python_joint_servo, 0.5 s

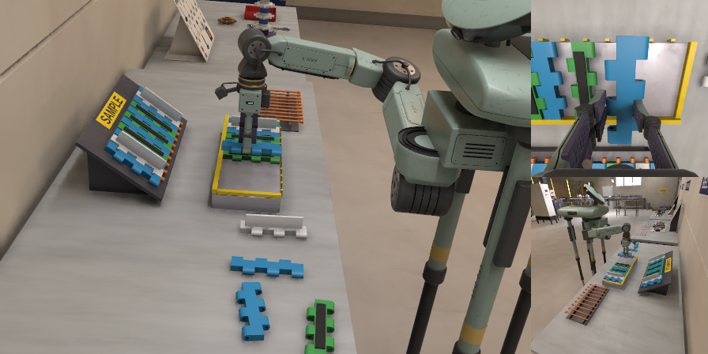R joints 94 105 -75 103 -71 100 13, 588 -301 119, 0 1 -100, 0 100 1, 37. Torso joints 618. Base. Camera 573 1105 769, -2 -88 -47, -100 -1 7
arm.servo_j([1.639, 1.838, -1.315, 1.795, -1.244, 1.746, 0.221])
arm.gripper.move(0.037)
torso.move(0.618)
base.move(0.000, 0.000, 0.000)

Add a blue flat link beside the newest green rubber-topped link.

arm.servo_j([1.655, 1.795, -1.367, 1.828, -1.300, 1.703, 0.214])
arm.gripper.move(0.027)
